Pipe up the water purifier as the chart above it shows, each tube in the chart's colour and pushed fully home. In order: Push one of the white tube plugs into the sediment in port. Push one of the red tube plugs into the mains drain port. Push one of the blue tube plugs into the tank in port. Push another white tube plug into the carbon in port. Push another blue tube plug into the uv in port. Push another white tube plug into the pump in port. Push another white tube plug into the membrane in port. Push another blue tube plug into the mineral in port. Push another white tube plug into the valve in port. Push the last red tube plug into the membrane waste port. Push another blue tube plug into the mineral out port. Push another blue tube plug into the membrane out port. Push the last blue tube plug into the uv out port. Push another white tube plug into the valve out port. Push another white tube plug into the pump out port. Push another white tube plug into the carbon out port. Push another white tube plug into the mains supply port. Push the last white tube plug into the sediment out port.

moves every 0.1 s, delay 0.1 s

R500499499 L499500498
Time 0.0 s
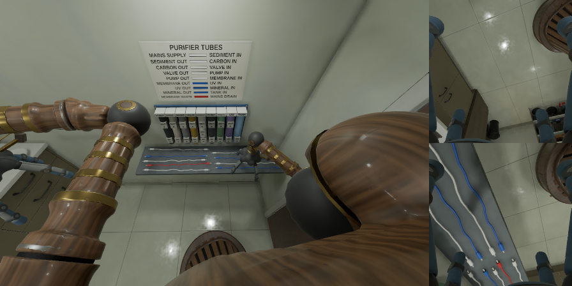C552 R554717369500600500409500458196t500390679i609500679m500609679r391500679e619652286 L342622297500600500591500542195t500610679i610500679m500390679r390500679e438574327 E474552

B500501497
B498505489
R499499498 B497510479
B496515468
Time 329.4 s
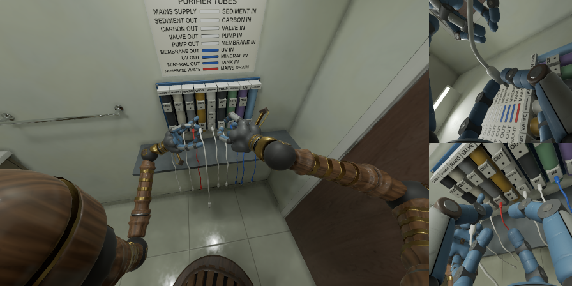C544 R514600374459531586520595475040t500470679i530500679m500530679r470500679e642604292 L481613386588455518546589499007t500514678i615500677m501487678r384500677e418679276 E515544

R474516508499498509500e480535502 L509516511509495486500
R475517509499498508500 L506511508506496491500
R480514508499498507500 L504506504504497494500
R486510505499499505500 L502502500
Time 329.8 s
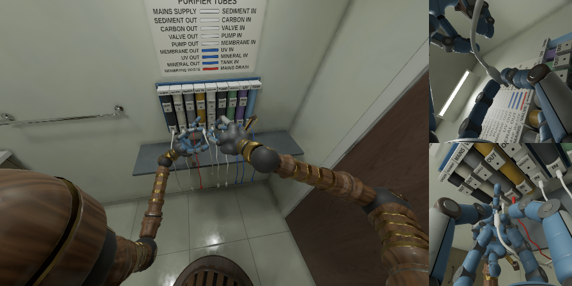C544 R503607377453527584509596473040t500470679i530500679m500530679r470500679e633617294 L484619391576437517561578514007t500514678i615500677m501487678r384500677e427680275 E515544

R492506502500499503500
R497503500 L501499499499500500500
L501499499
hold
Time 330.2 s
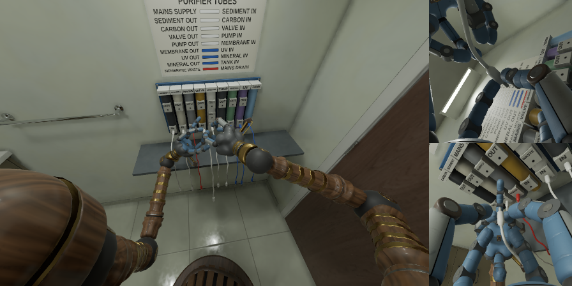C544 R499609379451526583505596473040t500470679i530500679m500530679r470500679e630622294 L485620391575436517563577514007t500514678i615500677m501487678r384500677e428680276 E515544

Lt501482488m496525483
hold
hold
L500499498
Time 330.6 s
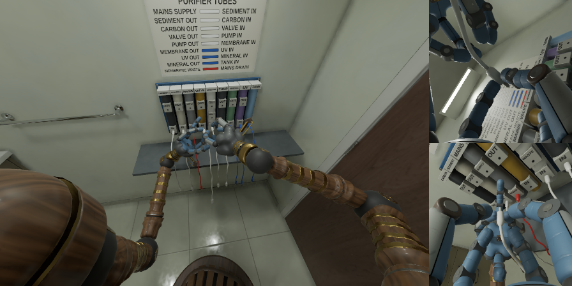C544 R499609379451526583505596473040t500470679i530500679m500530679r470500679e630622294 L485620391575436518563577514007t500514678i615500677m500487678r384500677e428680275 E515544

hold
hold
hold
hold
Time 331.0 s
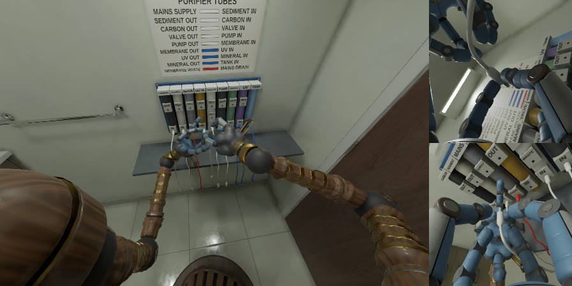C544 R499609379451526583505596473040t500470679i530500679m500530679r470500679e630622294 L485620391575436518563577514007t500514678i615500677m500487678r384500677e428680275 E515544

hold
hold
hold
hold
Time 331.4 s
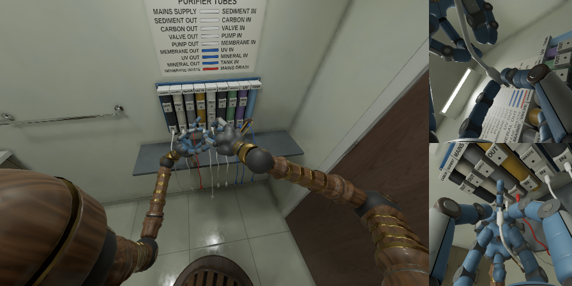C544 R499609379451526583505596473040t500470679i530500679m500530679r470500679e630622294 L485620391575436518563577514007t500514678i615500677m500487678r384500677e428680275 E515544

hold
hold
hold
hold
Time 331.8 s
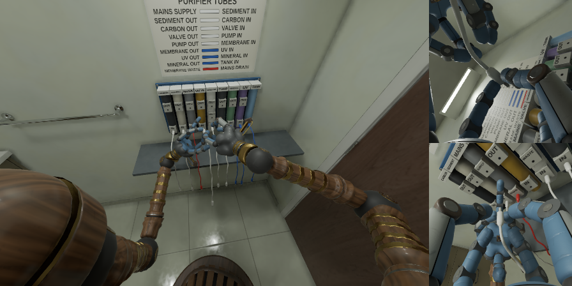C544 R499609379451526583505596473040t500470679i530500679m500530679r470500679e630622294 L485620391575436518563577514007t500514678i615500677m500487678r384500677e428680275 E515544

hold
hold
hold
hold
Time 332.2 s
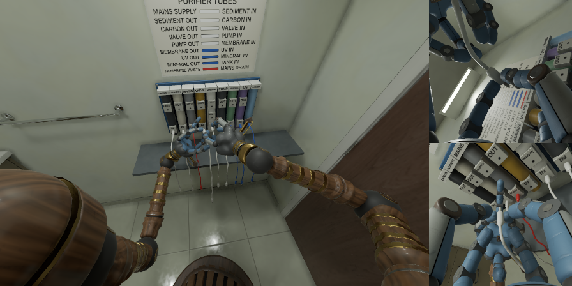C544 R499609379451526583505596473040t500470679i530500679m500530679r470500679e630622294 L485620391575436518563577514007t500514678i615500677m500487678r384500677e428680275 E515544

hold
hold
hold
hold
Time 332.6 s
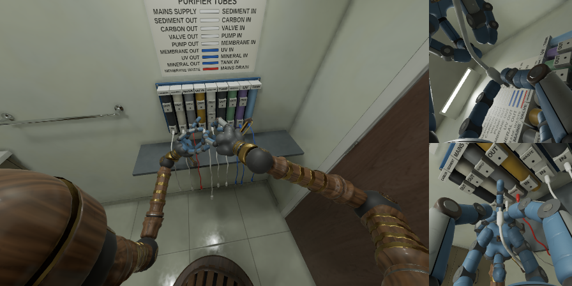C544 R499609379451526583505596473040t500470679i530500679m500530679r470500679e630622294 L485620391575436518563577514007t500514678i615500677m500487678r384500677e428680275 E515544

hold
hold
hold
hold
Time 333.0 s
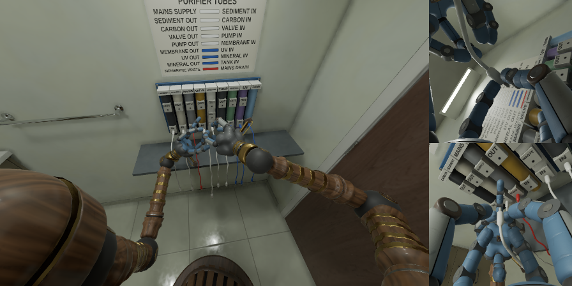C544 R499609379451526583505596473040t500470679i530500679m500530679r470500679e630622294 L485620391575436518563577514007t500514678i615500677m500487678r384500677e428680275 E515544

hold
hold
hold
hold
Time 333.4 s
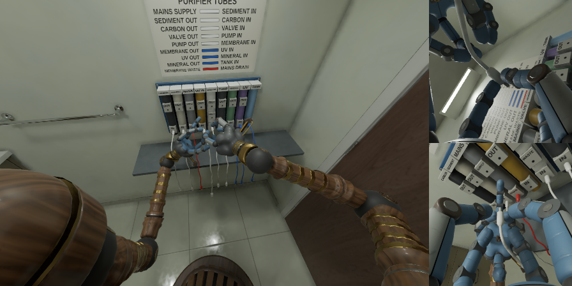C544 R499609379451526583505596473040t500470679i530500679m500530679r470500679e630622294 L485620391575436518563577514007t500514678i615500677m500487678r384500677e428680275 E515544

hold
hold
hold
hold
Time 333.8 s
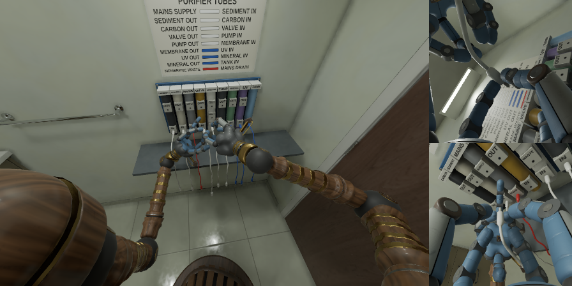C544 R499609379451526583505596473040t500470679i530500679m500530679r470500679e630622294 L485620391575436518563577514007t500514678i615500677m500487678r384500677e428680275 E515544

hold
hold
hold
hold
